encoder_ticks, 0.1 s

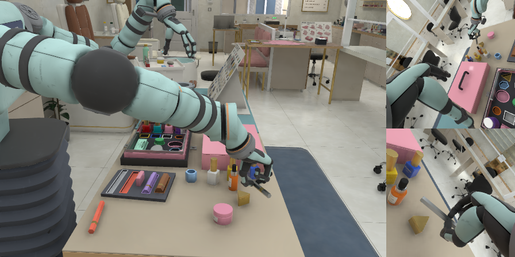R joints 75 52 -90 75 69 -42 65, 627 -232 62, 1 1 -100, 99 12 1, 1, tips 15 28 90, 16 47 91, 5 38 53. L joints 55 37 -3 102 112 -133 44, 516 204 309, 0 0 -100, -71 71 0, 81, tips 13 10 103, 18 -89 104, 3 -90 105. Torso joints 290. Base. Camera 331 -881 466, 20 91 -35, 98 -21 2
2905,2638,1029,2902,2837,1574,2783,1,15,28,90,16,47,91,5,38,53,2668,2473,2016,3207,3319,537,2552,81,13,10,103,18,-89,104,3,-90,105,290,0,0,2048

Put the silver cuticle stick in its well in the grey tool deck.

2911,2674,1026,2959,2900,1611,2649,0,15,32,88,16,43,89,5,38,53,2668,2473,2016,3207,3319,537,2552,81,13,10,103,18,-89,104,3,-90,105,290,0,0,2048
